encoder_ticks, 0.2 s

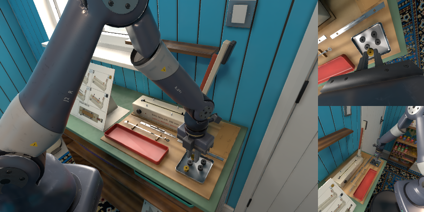R joints 65 49 93 1 38 -23, 243 -396 76, 1 1 -100, -69 -73 -1, 19. Torso joints 584. Base. Camera -168 -311 600, 81 4 -59, 1 -100 -6
2793,2609,3110,2060,2475,1787,19,584,0,0,2048

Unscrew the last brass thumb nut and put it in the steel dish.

2838,2632,3123,2051,2439,1657,16,584,0,0,2048
